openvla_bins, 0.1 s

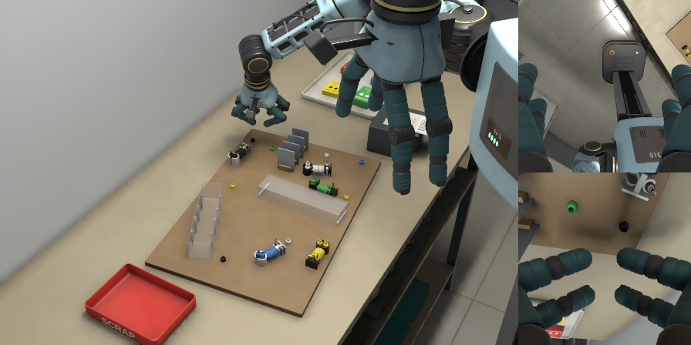R 7 -123 1736, 7 60 80, -97 -14 19, 17, tips 19 -17 109, 19 17 109, -19 16 109, -19 -16 109. L 126 -35 706, 0 79 61, -32 -58 75, 112, tips 19 66 131, 19 -66 131, -19 -66 131, -19 66 131. Base. Camera 1040, 0 -79 -61

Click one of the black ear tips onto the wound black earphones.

126 134 135 130 126 126 39 128 128 128 128 128 128 128 128 128 128 128 128 128 128 128 128 128 128 255 128 128 128 128 128 128 128 128 128 128 128 128 128 128 128
